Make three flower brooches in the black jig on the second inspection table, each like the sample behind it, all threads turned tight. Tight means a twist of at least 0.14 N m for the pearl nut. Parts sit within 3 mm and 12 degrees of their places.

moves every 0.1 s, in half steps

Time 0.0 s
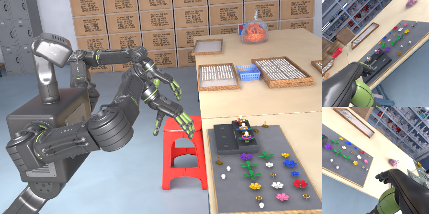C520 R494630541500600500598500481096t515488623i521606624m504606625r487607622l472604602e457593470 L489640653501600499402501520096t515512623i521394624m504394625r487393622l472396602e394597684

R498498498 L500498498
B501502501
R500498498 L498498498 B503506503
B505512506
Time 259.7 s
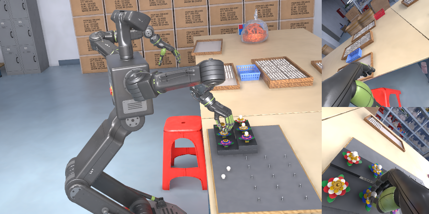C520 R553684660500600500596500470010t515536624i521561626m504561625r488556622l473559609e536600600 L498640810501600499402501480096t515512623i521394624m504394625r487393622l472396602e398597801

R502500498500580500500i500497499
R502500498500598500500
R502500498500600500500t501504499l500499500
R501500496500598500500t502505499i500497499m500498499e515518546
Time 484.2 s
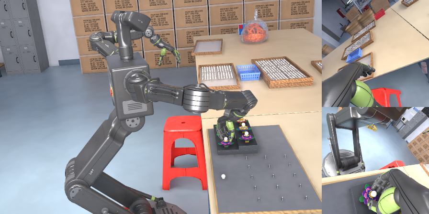C520 R552685635500600500436500577024t515527624i521567626m504566625r488567622l472569609e518615572 L498640810501600499402501480096t515512623i521394624m504394625r487393622l472396602e399597801

R500480500
R497478496500498500500t500502500i500499500r500499500l500499500
R495474482500492500500t500501500m500499500
R493472465500484500500i500499500
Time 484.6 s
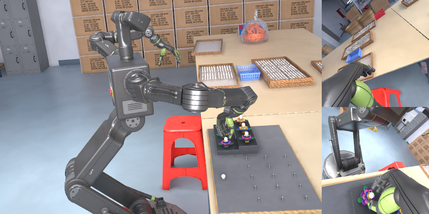C520 R552680634500600500434501575023t515528624i521566626m504566625r488566622l472569609e516614571 L498640810501600499402501480096t515512623i521394624m504394625r487393622l472396602e399597801

R490480447500474502500
R486496435500468502500
R486508431500466500500e484496488
R486514431500466500500e486496490
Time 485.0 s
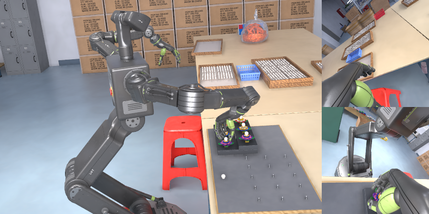C520 R549679621500600500419500559022t515528624i521566626m504565625r488566622l472568609e513614568 L498639810501600499402501480096t515512623i521394624m504394625r487393622l472396602e399597801

R486514433498466500500e486502490
R484516432498466502500e484506488
R486516431498466502500e484508488
R486516431500466500500
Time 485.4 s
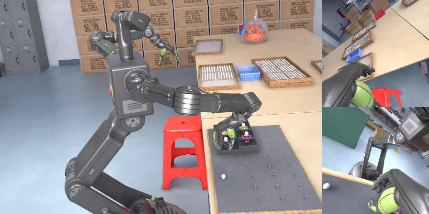C520 R546682606500600500407500536022t515528624i521566626m504565625r488566622l472568609e509615565 L498639810501600499402501480096t515512623i521394624m504394625r487393622l472396602e399597801

R486516431500466500500
R486518431498466500500
R486518431498466500500
R486518433498466500500
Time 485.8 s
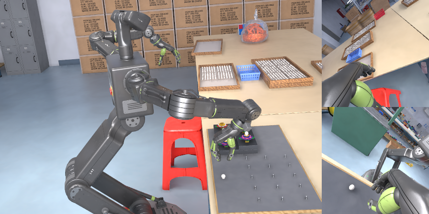C520 R543686591500600500401500510022t515528624i521566626m504565625r488566622l472568609e504616562 L498639810501600499402501480096t515512623i521394624m504394625r487393622l472396602e398597801

R487518443500470500500
R489514455500478500500
R494508475498488500500
hold
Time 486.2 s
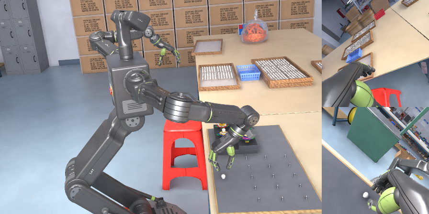C520 R540689581500600500400500494022t515528624i521566626m504565625r488566622l472568609e501618561 L498639810501600499402501480096t515512623i521394624m504394625r487393622l472396602e398597801

hold
hold
hold
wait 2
R502498502
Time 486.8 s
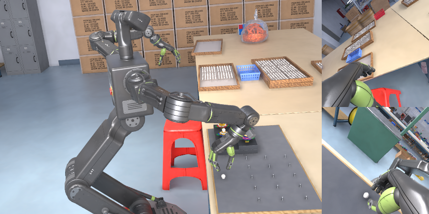C520 R540689581500600500400500493022t515528624i521566626m504565625r488566622l472568609e501618561 L498639810501600499402501480096t515512623i521394624m504394625r487393622l472396602e399597801

hold
hold
hold
R499508494
R498518488
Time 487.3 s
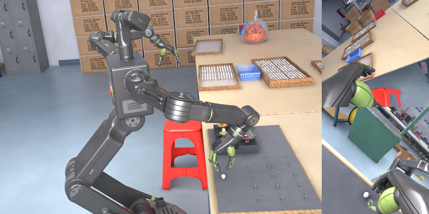C520 R541690580500600500400500493022t515528624i521566626m504565625r488566622l472568609e501618561 L498639810501600499402501480096t515512623i521394624m504394625r487393622l472396602e399597801

R498522488
R501524492
R501524496
R500522498
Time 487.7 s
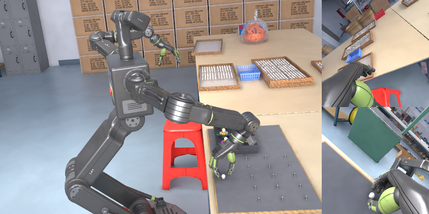C520 R540695579500600500400500493022t515528624i521566626m504565625r488566622l472568609e502619561 L498639810501600499402501480096t515512623i521394624m504394625r487393622l472396602e398597801

R500514500
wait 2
Rt499499500
Ri500499500
R502500500
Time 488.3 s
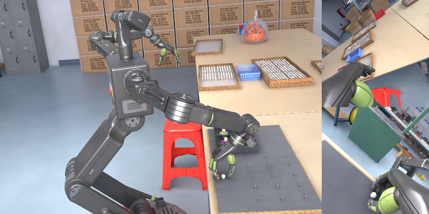C520 R540697578500600500400500493022t516528624i521566626m504565625r488566622l472568609e502619561 L498639810501600499402501480096t515512623i521394624m504394625r487393622l472396602e399597801

R502498500t499504500i500494499m500496500r500494500l500495500
Ri500494500
Rt500505500i500495500m500496500r500494500l500495500
R500498502t500504500i500497500m500496500l500496500
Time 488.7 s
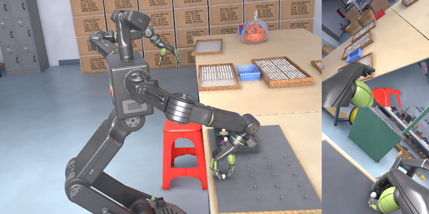C520 R541697578500600500400500493013t515532624i521560626m504561625r488560622l472563609e502619561 L498639810501600499402501480096t515512623i521394624m504394625r487393622l472396602e398597801

Rt500502499m501500500
R500498500t501506499i500496499m500499500
Rt501507498i500496499m500499499r500495500l501495500
Rt500504499i500497499m500499500
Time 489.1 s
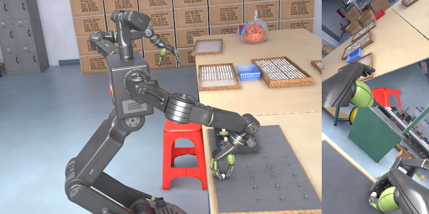C520 R540697578500600500400500493009t515535624i521558625m504560625r488557622l472558609e502619561 L498639810501600499402501480096t515512623i521394624m504394625r487393622l472396602e398597801

Rt500502499
Rt500502499m500498500
Rt501503499
R500496500t501504499
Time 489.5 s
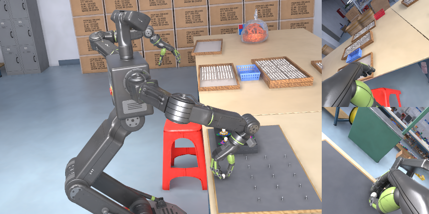C520 R540697578500600500400500493009t515535624i521558625m504560625r488554622l473556609e502619561 L498639810501600499402501480096t515512623i521394624m504394625r487393622l472396602e399597801

R500488500
R501478506500496500500
R505474532500484500500
R507474558500474502500e526486514 Le500502500
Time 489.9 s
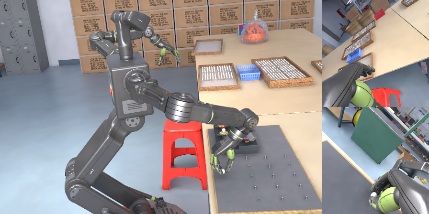C520 R541692583500600500401500485009t515535624i521558625m504560625r488554622l473556609e502618561 L498639810501600500402501480096t515512623i521394624m504394625r487393622l472396602e399597801

R509474573500466502500
R510472579500462500500
R510472579500462500500
R510472579502462500500t500505499i500497499
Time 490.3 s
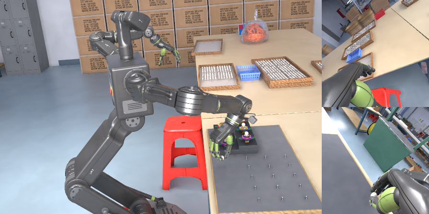C520 R543686600500600499409500458009t515535624i521558625m504560625r488554622l473556609e511615567 L498639810501600499402501480096t515512623i521394624m504394625r487393622l472396602e399597801

R510472579502462502500t500504499
R510472579500462502500
R510472579500464500500e552478553
R510474579502464500500e549474555
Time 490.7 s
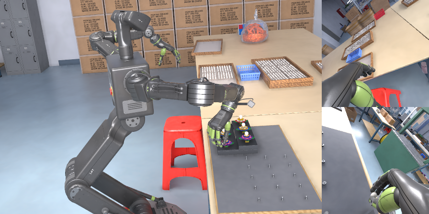C520 R545680618500600500425500434009t515535624i521558625m504560625r488554622l473556609e522612577 L498640810501600499402501480096t515512623i521394624m504394625r487393622l472396602e399597801

R510480579502462500500e548468562
R510484579500462500500e547468568
R510490577500462500500e545480574
R510498579502462500500e540478577
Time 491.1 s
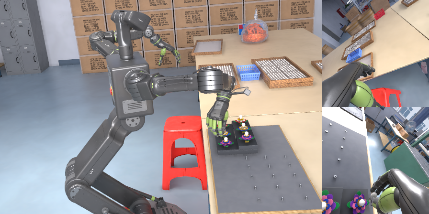C520 R547678636500600500447500415009t515535624i521558625m504560625r488554622l473556609e533606592 L498640810501600499402501480096t515512623i521394624m504394625r487393622l472396602e399597801

R510500579502462500500e534472582
R509498575500462500500e531484582
R510498577500462500500e526492577
R510500577502462500500e520492578
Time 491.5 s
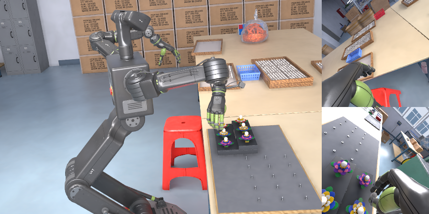C520 R549678653500600500474499404009t515535624i521558625m504560625r488554622l473556609e540602610 L498640810501600499402501480096t515512623i521394624m504394625r487393622l472396602e399597801

R510498577502462500500e512478583
R509498575502462500500e508478582
R508500578500462500500
R509502575500464500500
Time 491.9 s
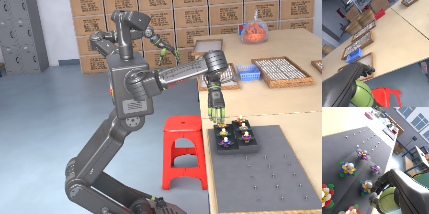C520 R551678671500600499502499400009t515535624i521558625m504560625r488554622l473556609e542599628 L498640810501600499402501480096t515512623i521394624m504394625r487393622l472396602e399597801

R508504568502468500500
R506504554502466500500
R502502530502444500500
R501500508502418500500
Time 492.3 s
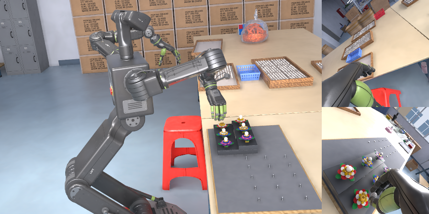C520 R552679681499600500539500408009t515535624i521558625m504560625r488554622l473556609e542599637 L498640810501600499402501480096t515512623i521394624m504394625r487393622l472396602e399597801

R499498496502406500500m501498499l500499500
R497498496502404500500t501505499m501497499
R498498498502404500500t501506499
R498498498500410500500
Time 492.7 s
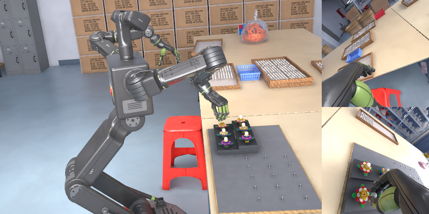C520 R552679681499600500591501458008t515535624i521558625m505559625r488554622l473555609e541594627 L498640810501600499402501480096t515512623i521394624m504394625r487393622l472396602e399597801

R498498498500444498500i499497499r500499500
hold
Rt500505499
Rt500504499i500498500m500498499
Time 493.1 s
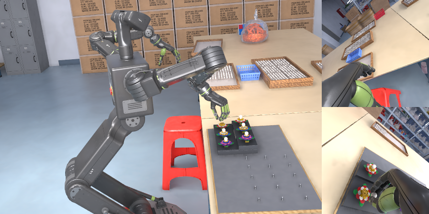C520 R551679681500600500596500473009t515535624i521558625m505559625r488553622l473555609e540593622 L498640810501600499402501480096t515512623i521394624m504394625r487393622l472396602e399597801

hold
hold
R501500496t500503499
R501500494
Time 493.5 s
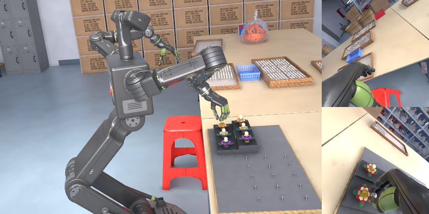C520 R552679680500600500596500472009t515535624i521558626m504559625r488553622l473555609e540593622 L498640810501600499402501480096t515512623i521394624m504394625r487393622l472396602e399597801

hold
hold
hold
R505504509
R511512519
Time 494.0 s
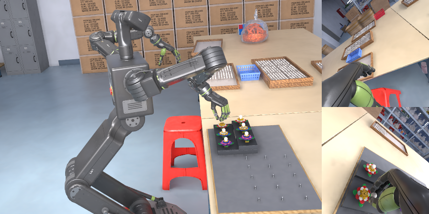C520 R552680681500600500596500472009t515534624i521558626m504559625r488553622l473555609e540594622 L498640810501600499402501480096t515512623i521394624m504394625r487393622l472396602e399597801

R511514517
R508512511
R505508503
hold
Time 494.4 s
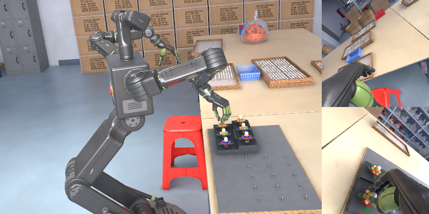C520 R554682684500600500596500472009t515534624i521558626m504559625r488553622l473555609e541596625 L498640810501600499402501480096t515512623i521394624m504394625r487393622l472396602e399597801

hold
hold
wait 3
R500498500
hold
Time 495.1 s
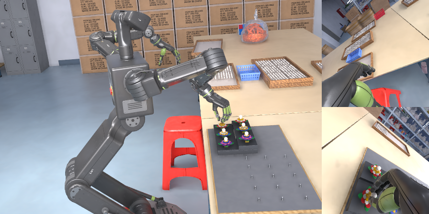C520 R554682684500600500596500472009t515534624i521558626m504559625r488553622l473555609e541596625 L498640810501600499402501480096t515512623i521394624m504394625r487393622l472396602e399597801

hold
R498498498
hold
R500500498
R501502496
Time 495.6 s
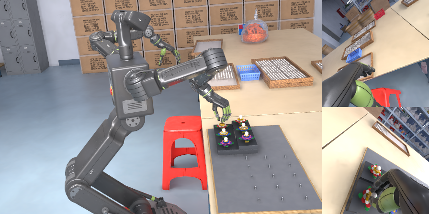C520 R554682684500600500596500472009t515534624i521558626m504559625r488553622l473555609e541596625 L498640810501600499402501480096t515512623i521394624m504394625r487393622l472396602e399597801

R499504496
R499504496
R500506498
R500508498
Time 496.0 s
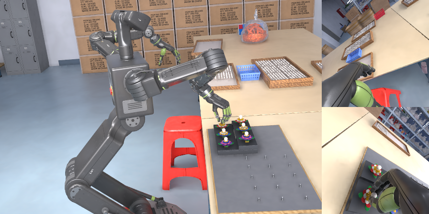C520 R554684684500600500596500472009t515534624i521558626m504559625r488553622l473555609e541597625 L498640810501600499402501480096t515512623i521394624m504394625r487393622l472396602e399597801

R500506498
hold
hold
R500500498500542500500
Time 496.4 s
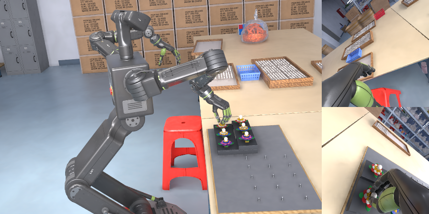C520 R554684684500600500596500472009t515534624i521558625m504559625r488553622l473555609e542597626 L498640810501600499402501480096t515512623i521394624m504394625r487393622l472396602e399597801

R502500498500584500500
R502500500500598500500t501505499m500499500
R502500498500600500500t501506498
R499500496500600500500
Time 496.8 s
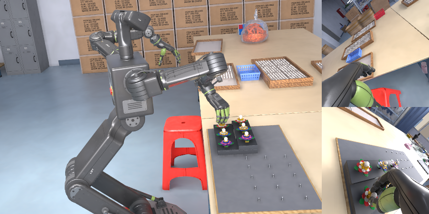C520 R554684684500600500556500417009t515535624i521557625m504560625r488553622l473555609e543604637 L498640810501600499402501480096t515512623i521394624m504394625r487393622l472396602e399597801

R499500496500598500500i500498499m500498499
R499500496500598500500i500497499e502528524
R499500496500598500500t501506498
R499500496500598500500
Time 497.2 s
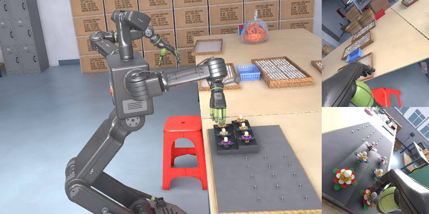C520 R554684684500600500484500401008t515535624i521557625m504560625r488553622l473555609e544610641 L498640810501600499402501480096t515512623i521394624m504394625r487393622l472396602e399597801

R499500496500600500500
R499500496502598500500
R499500496502596500500m500497499
R497500496500598500500e502510457
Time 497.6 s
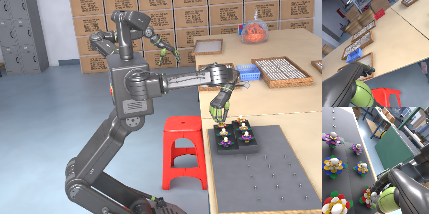C520 R554684683500600500421500439008t515536624i521558625m504560625r488553622l473555609e544616637 L498640810501600499402501480096t515512623i521394624m504394625r487393622l472396602e399597801

R497500496500600500500
R497500496500598498500
R498500498500598498500
R498500498502600500500
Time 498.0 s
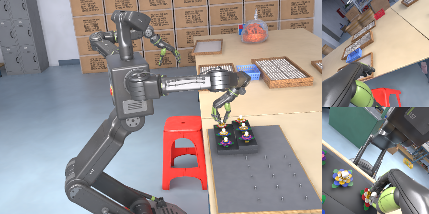C520 R554684683500600499401500510008t515536624i521558625m504559625r488553622l473555609e544616623 L498640810501600499402501480096t515512623i521394624m504394625r487393622l472396602e399597801

R498500498502600500500
R498500498500600500500e479486416
R498500498500598500500
R498500498502600498500
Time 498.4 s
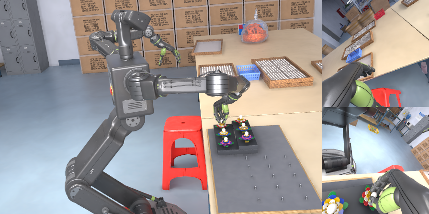C520 R554684683500600499435500576008t515535624i521557625m504559625r488553622l473555609e540614604 L498640810501600499402501480096t515512623i521394624m504394625r487393622l472396602e398596801

R498500498502592498500t501504499m500499499
R500500500502558500500t500501500i500499500m500499500
R500500500t500499500i500501500m500501500r500501500l500501500
Rt500497500i500504500m500503500r500504500l500504500
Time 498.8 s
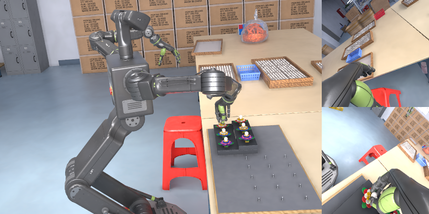C520 R553685683500600500474500597009t514534624i521557625m504560625r488553622l473555609e536609596 L498640810501600499402501480096t515512623i521394624m504394625r487393622l472396602e398597801

Rt500495500i500506500m500506500r500506500l500506500
Rt501493500i500509500m500507500r500508499l499511500
Rt501495500i500506500m500504500r500508499l500508500
Rr500508500l500507500
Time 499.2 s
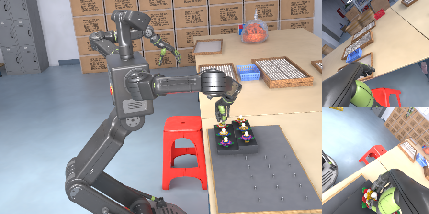C520 R554685683500600500474500597023t515528624i521566625m504566625r488562621l472566609e536609596 L498640810501600499402501480096t515512623i521394624m504394625r487393622l472396602e398597801

R500498498500494500500
R502500498500454500500
R502500498500412500500
R502500498500394502500
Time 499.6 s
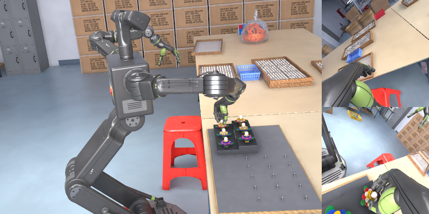C520 R554685683500600500443501582024t515527624i521567625m504566625r488567622l473569609e539614602 L498640810501600499402501480096t515512623i521394624m504394625r487393622l472396602e398597801

R502498498500390502500
R500498498500390500500e524510595
R500498498500388500500
R500498498498390500500
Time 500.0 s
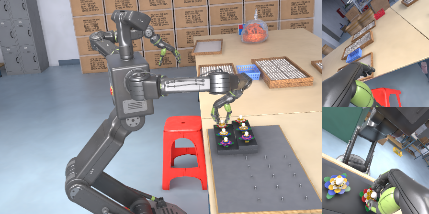C520 R554685683500600501401500514024t515527624i521567625m504566625r488567622l473569609e544617621 L498640810501600499402501480096t515512623i521394624m504394625r487393622l472396602e399597801

R500498498498390500500
R502498498500390500500
R502498500500390498500e497480561
R500498500498388498500
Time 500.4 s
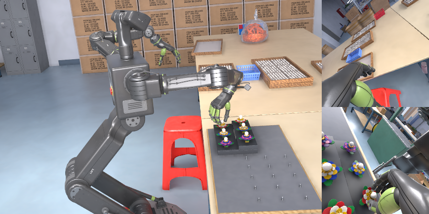C520 R554685683499600501423500436024t515527624i521567625m504566625r488567622l473569609e544615637 L498640810501600499402501480096t515512623i521394624m504394625r487393622l472396602e399597801

R500496498498390498500
R500496500500390498500
R502498500500390500500
R500498500500390500500
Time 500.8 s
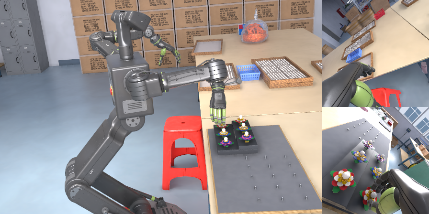C520 R554685684499600500496500400024t515527624i521567625m504566625r488567622l473569609e544610641 L498640810501600499402501480096t515512623i521394624m504394625r487393622l472396602e399597801

R498498498500390500500e496458484
R498498498500390500500
R498498500500392500500
R498498500500392500500
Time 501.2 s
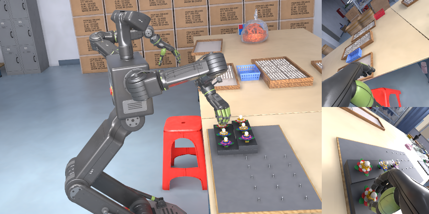C520 R554685684500600500572500431024t515527624i521567625m504566625r488567622l473569609e543602634 L498640810501600499402501480096t515512623i521394624m504394625r487393622l472396602e399597801

R498498498502400500500
R498498498502438500500
R498498498
R500498500500498500500
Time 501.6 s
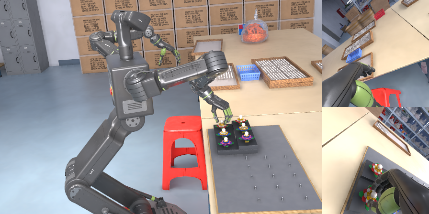C520 R554685684500600500596500473024t515527624i521567625m504566625r488567622l473569609e542599625 L498639810501600499402501480096t515512623i521394624m504394625r487393622l472396602e399597801

hold
hold
hold
hold
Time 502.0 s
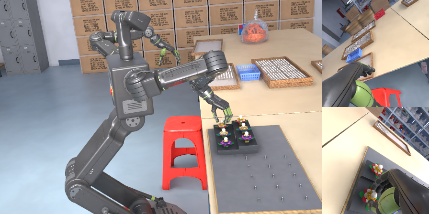C520 R554685684500600500596500473024t515527624i521567625m504566625r488567622l473569609e542598625 L498640810501600499402501480096t515512623i521394624m504394625r487393622l472396602e399597801

R499500496
R501500496
hold
hold
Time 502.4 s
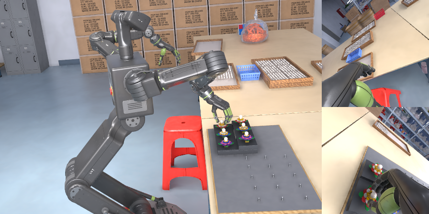C520 R554685684500600500596500472024t515527624i521567625m504566625r488567622l473569609e542599625 L498640810501600499402501480096t515512623i521394624m504394625r487393622l472396602e399597801

hold
R498496498
Rt500504500i500495500m500496500r500495500l500495500
R500496498
Ri500495500m500496500r500495500
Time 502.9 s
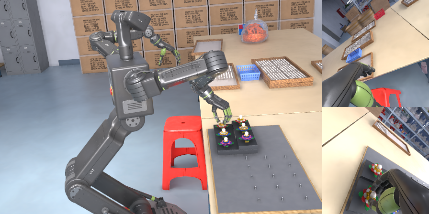C520 R554684684500600500596500472017t515530624i521562625m504563625r488562622l472564609e542598625 L498640810501600499402501480096t515512623i521394624m504394625r487393622l472396602e399597801

Rt500503500i500495500m500496500r500495500l500496500
Rm500496500
Rt499503500m500496500l500497500
Rt499503500
